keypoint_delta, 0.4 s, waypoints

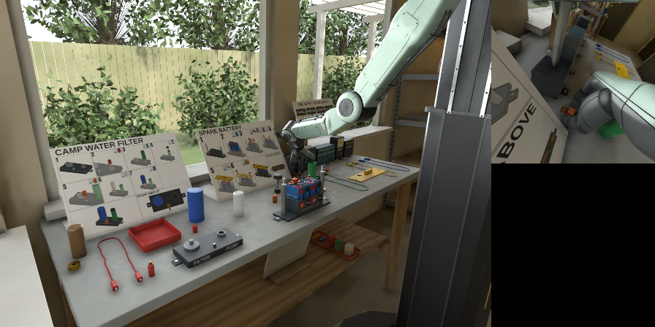R 242 460 1386, -19 97 16, 83 7 56, 14, tips 19 33 149, 20 79 151, 8 52 90, -14 49 80. Base. Camera 481, 0 28 96, 100 1 0

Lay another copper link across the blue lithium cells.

R502501499504500504491499496t500506500i501493500m500500500r500500499
